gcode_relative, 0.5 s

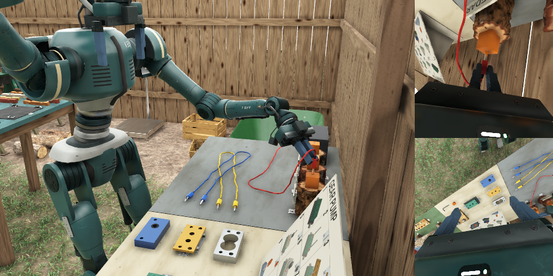R 371 -198 501, 0 0 -100, 0 100 0, 110. L 721 183 182, 73 -37 -57, 46 89 0, 13. Base. Camera 1039 -828 626, -53 78 -35, 83 56 -1

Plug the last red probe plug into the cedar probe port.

T2 G91 G1 X0.1 Y0.1 Z-21.1 A0.0 B0.0 C0.0 S0.0
